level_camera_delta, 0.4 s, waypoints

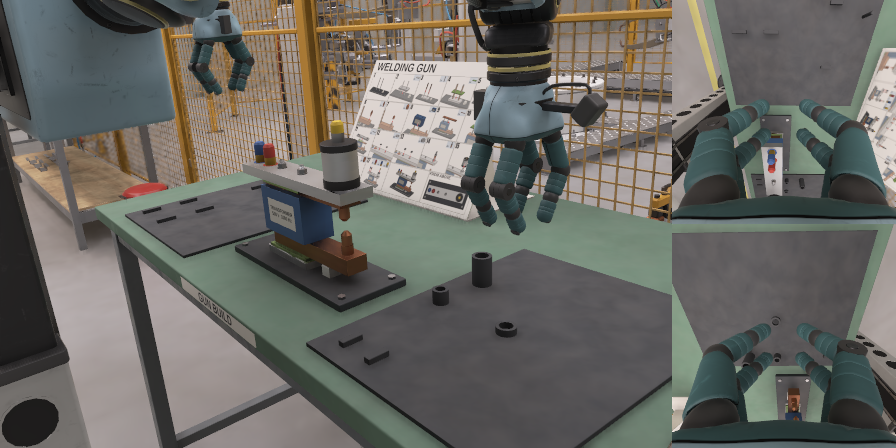R 171 215 605, 0 100 0, -82 0 -57, 26, tips 19 -21 131, 19 21 131, -19 21 131, -19 -21 131. L -220 116 1162, 0 100 0, 82 0 58, 30, tips 19 23 131, 19 -23 131, -19 -23 131, -19 23 131. Base. Camera 381, -3 33 94, 100 9 0

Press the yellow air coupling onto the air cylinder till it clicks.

done
